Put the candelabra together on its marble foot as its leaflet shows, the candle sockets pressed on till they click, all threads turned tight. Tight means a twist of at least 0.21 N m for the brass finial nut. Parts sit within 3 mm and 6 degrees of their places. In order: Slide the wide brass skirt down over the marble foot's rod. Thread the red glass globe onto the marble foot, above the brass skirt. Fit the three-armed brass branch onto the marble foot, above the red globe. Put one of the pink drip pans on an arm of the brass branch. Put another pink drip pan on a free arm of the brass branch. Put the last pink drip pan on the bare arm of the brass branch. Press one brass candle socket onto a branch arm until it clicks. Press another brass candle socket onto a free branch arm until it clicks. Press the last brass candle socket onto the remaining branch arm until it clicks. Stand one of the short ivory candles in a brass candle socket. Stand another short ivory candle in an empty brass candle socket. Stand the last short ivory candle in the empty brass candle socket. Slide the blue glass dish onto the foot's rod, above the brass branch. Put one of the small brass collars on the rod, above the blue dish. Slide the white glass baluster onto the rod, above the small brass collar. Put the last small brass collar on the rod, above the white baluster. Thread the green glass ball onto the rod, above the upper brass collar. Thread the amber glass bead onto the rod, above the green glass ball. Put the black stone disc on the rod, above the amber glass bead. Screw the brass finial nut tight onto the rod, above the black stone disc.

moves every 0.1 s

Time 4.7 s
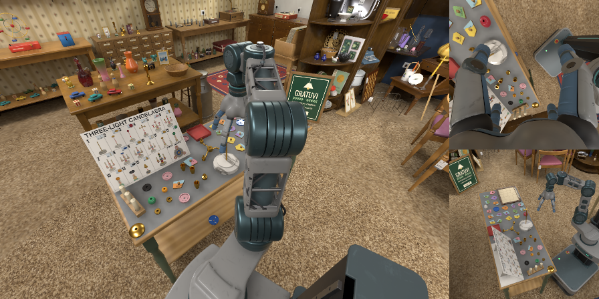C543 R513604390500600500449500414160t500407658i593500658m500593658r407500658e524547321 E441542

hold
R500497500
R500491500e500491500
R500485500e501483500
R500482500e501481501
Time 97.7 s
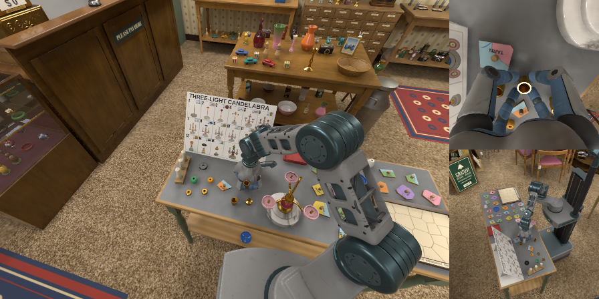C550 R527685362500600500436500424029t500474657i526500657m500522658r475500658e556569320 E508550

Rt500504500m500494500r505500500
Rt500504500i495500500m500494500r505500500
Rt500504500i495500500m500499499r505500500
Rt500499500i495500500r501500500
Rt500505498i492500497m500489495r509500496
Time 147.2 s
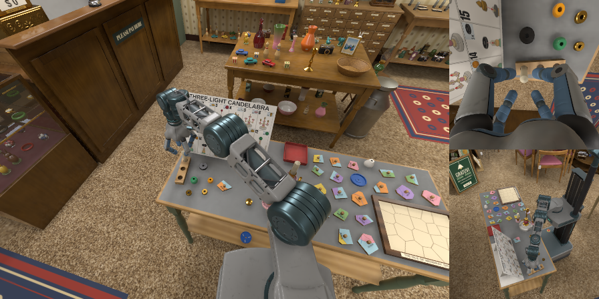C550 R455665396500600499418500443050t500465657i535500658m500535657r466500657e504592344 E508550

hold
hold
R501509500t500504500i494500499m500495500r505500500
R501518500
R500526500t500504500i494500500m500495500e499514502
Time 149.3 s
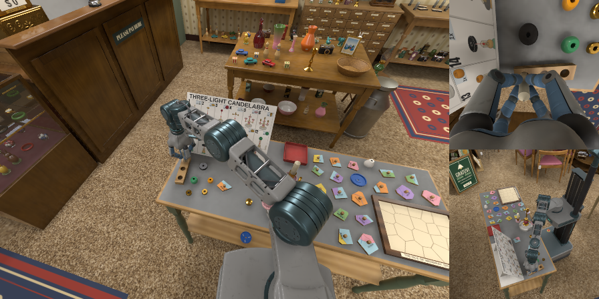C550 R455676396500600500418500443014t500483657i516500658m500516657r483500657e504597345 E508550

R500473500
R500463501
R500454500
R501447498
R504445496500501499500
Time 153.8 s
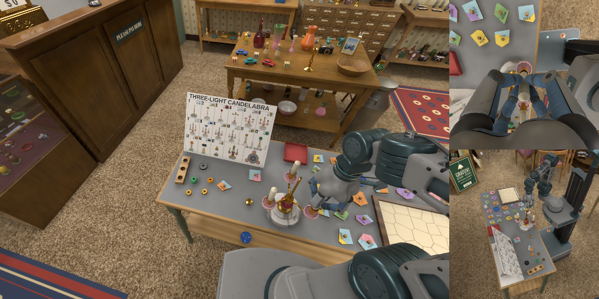C550 R579639320500600500416500446014t500483657i516500657m500516657r483500657e592546255 E508550

R500513500i484501492r516501492
R500511500500500500500i484501492r516501492
R500507500i484501492r516501492
Ri484501492r516501492
R500500500i484501492r516501492
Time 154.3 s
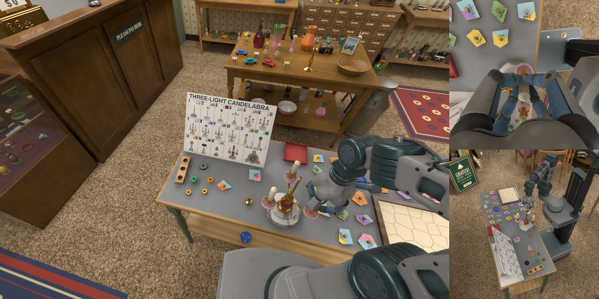C550 R579644320500600500415500447014t500483656i516500658m500516657r483500657e591545257 E508550

Ri484501492r516501492
Rt500506497i488501494m500488494r512501494
Rt500502499i496500498m500496498r504500498
R500499500t500499500i501500500m500501500r499500500
Rt500497500i503500500m500503500r497500500
R500499500t500495500i505500500m500505500r495500500
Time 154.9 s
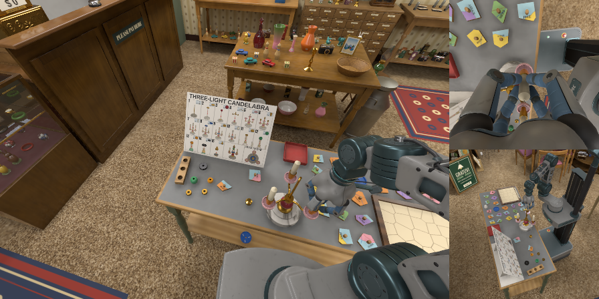C550 R579644320500600500415500447019t500481657i519500658m500519658r481500658e591545257 E508550

R500492500
R500481500t500498500i504500500m500504500r496500500
R500466500r498500500
R500456500t500499501
R500454500
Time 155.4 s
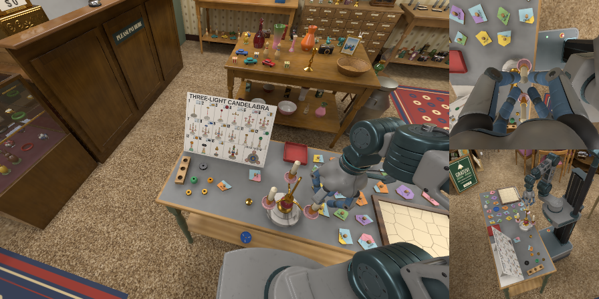C550 R579631320500600501415501447027t500477657i523500658m500523658r477500658e592547251 E508550

R500459501
R500469501
R499479500
R499489500
hold
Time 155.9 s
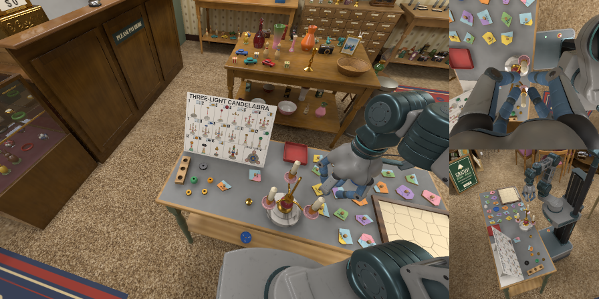C550 R579616320500600500415500447028t500477658i523500658m500523658r477500658e593547249 E508550

hold
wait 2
Rt500509500i500500502m500500502r500500502
Rt500526497i498500504m500500505r500500505
Rt500543489i506500509m500502509r498500509
Rt500542484i503500508m500506509r494500509
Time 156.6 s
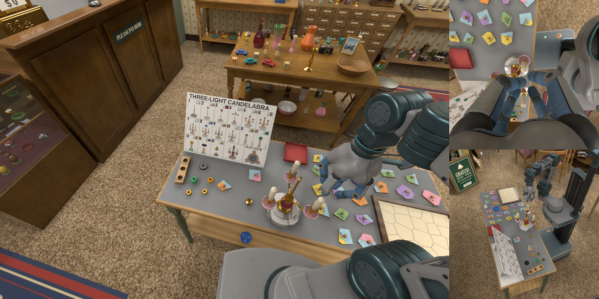C550 R579616320500600500415500447004t500501656i524500663m500525663r476500663e593547249 E508550

Ri506500506m500503505r497500505
Ri496500501m500498501r501500501
Rt500507495i497500500m500497499
Rt500504497i495500497m500488496r505500497
Rt500497502i492500488m500488487r512500487
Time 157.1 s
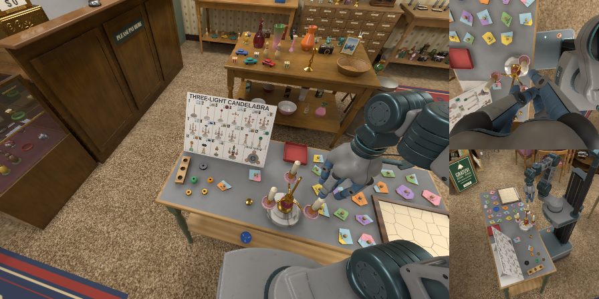C550 R579616320500600500415500447000t500521648i525500667m500532668r475500667e593547249 E508550

Rt500483509i494500471m500488469r508500471
Rt500481509i495500462m500491462r501500462
Rt500484507i503500471m500492465r495500469
Ri504500482m500496481
Rt500494502i502500492m500501491
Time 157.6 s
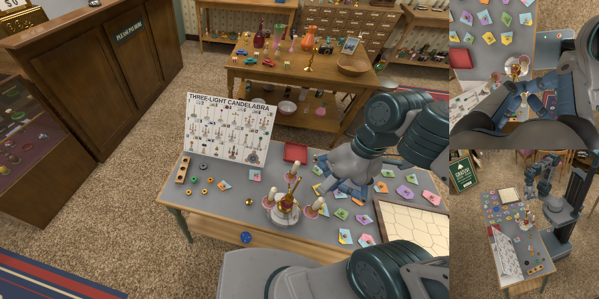C550 R579616320500600500415500447000t500504656i518500631m500521631r481500630e593547249 E508550

Ri502500496m500501495r499500497
Rt500489501i501500498r506500502
Rt500489501r505500503
Rt500490500m500499500r491500507
Rt500490499m500499500r488500508
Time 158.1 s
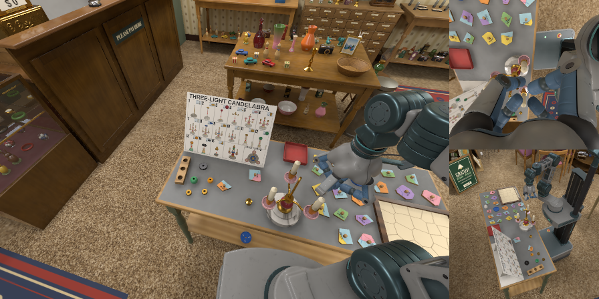C550 R579616320500600500415500447012t500490658i521500625m500522624r482500629e593547249 E508550

Rt500490499r487500508
Rt500488500r492500506
Rt500484501r494500505
Rt500482502r495500505
Rt500481502r495500505
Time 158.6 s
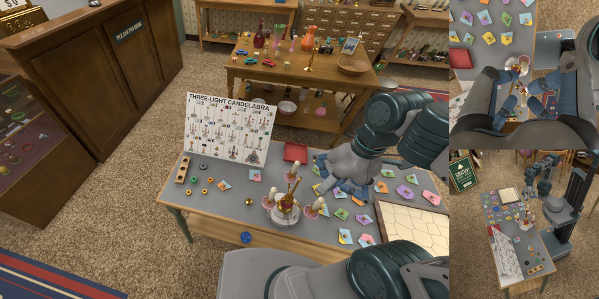C550 R579616320500600500415500447032t500469658i521500625m500521624r467500639e593547249 E508550

Rt500479501r495500504
Rt500480500r495500504
Rt500480498r495500504
Rt500486498r496500504
Rr495500504 B499500500
